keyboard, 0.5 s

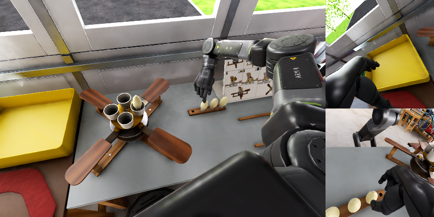R 218 522 474, 20 97 -13, -54 0 -84, 29, tips 15 16 124, 15 77 125, 6 44 75, -10 40 66, -22 39 60. L -522 318 160, 0 100 0, 47 0 -88, 96, tips 15 12 123, 21 -106 124, 4 -106 125, -13 -107 122, -28 -104 102. Base. Head -28 52. Camera 643, 0 79 61, 100 0 0

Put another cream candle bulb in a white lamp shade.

R> a1 f42 w1 k1 x1
